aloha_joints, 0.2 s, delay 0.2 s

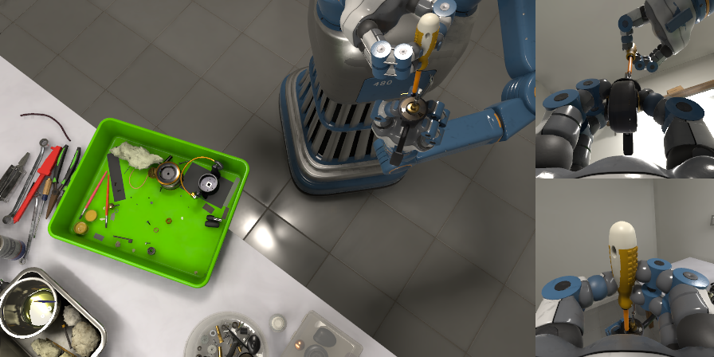R joints -20 -26 -19 142 131 29 -59, 411 -176 469, 90 42 10, 43 -87 -24, 12, tips 0 -18 107, 15 17 109, -15 16 108. L joints 16 105 64 91 73 83 -144, 430 -146 322, 7 -18 98, -49 -86 -13, 23, tips 0 23 115, 15 -22 117, -15 -22 117. Torso joints 85. Camera 687 -402 901, -31 4 -95, 14 99 0
[0.278, 1.835, 1.126, 1.591, 1.271, 1.456, -2.511, 0.20, 0.000, 0.023, 0.115, 0.015, -0.022, 0.117, -0.015, -0.022, 0.117, -0.353, -0.458, -0.338, 2.472, 2.280, 0.512, -1.031, 0.10, 0.000, -0.018, 0.107, 0.015, 0.017, 0.109, -0.015, 0.016, 0.108, 0.085]

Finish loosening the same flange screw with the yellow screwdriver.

[0.283, 1.843, 1.138, 1.586, 1.251, 1.449, -2.691, 0.06, 0.000, 0.007, 0.106, 0.007, -0.009, 0.110, -0.005, -0.010, 0.111, -0.304, -0.458, -0.278, 2.486, 2.375, 0.510, -1.091, 0.00, 0.000, -0.008, 0.100, 0.015, 0.007, 0.102, -0.015, 0.009, 0.104, 0.085]
